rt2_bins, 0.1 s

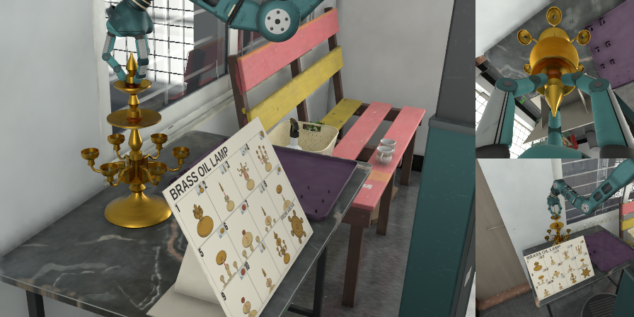R 552 270 346, 0 -1 -100, -77 -64 1, 24, tips 0 -21 151, 17 10 151, -17 10 151. Base. Camera -355 1245 718, 49 -77 -40, -84 -55 3

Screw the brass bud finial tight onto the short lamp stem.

0 128 128 128 128 128 128 212 128 128 128 128 128 128 128 128 128 128 128 128
